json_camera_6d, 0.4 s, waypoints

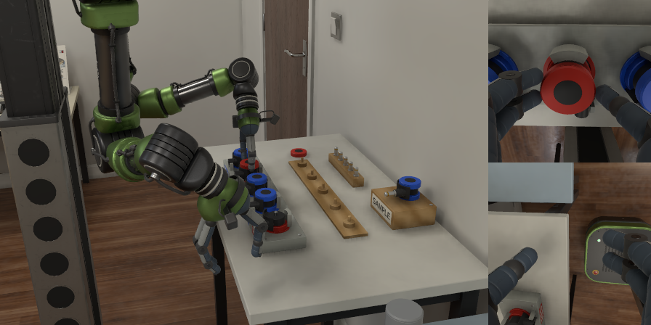R -17 167 994, 16 89 42, -94 26 -20, 62, tips 0 -40 146, 12 39 147, -12 39 146. L 16 -5 1533, 4 92 40, 12 39 -91, 49, tips 0 33 145, 12 -33 147, -12 -33 147. Base. Camera 1510, -3 -92 -39
{"right": {"position": [-0.017, 0.167, 0.994], "rotation": [0.288, 0.360, -0.887, -0.944, 0.263, -0.200], "gripper": 0.062, "thumb": [0.000, -0.040, 0.146], "index": [0.012, 0.039, 0.147], "middle": [-0.012, 0.039, 0.146]}, "left": {"position": [0.016, -0.005, 1.533], "rotation": [0.992, -0.082, 0.091, 0.116, 0.394, -0.912], "gripper": 0.049, "thumb": [0.000, 0.033, 0.145], "index": [0.012, -0.033, 0.147], "middle": [-0.012, -0.033, 0.147]}, "base": [0.000, 0.000, 0.000]}

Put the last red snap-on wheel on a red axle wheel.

{"right": {"position": [-0.017, 0.166, 0.995], "rotation": [0.287, 0.363, -0.886, -0.944, 0.263, -0.198], "gripper": 0.062, "thumb": [0.000, -0.040, 0.146], "index": [0.012, 0.040, 0.147], "middle": [-0.012, 0.039, 0.146]}, "left": {"position": [0.027, -0.035, 1.539], "rotation": [0.993, -0.081, 0.091, 0.116, 0.395, -0.912], "gripper": 0.065, "thumb": [0.000, 0.042, 0.145], "index": [0.012, -0.042, 0.147], "middle": [-0.012, -0.041, 0.147]}, "base": [0.001, 0.000, 0.000]}
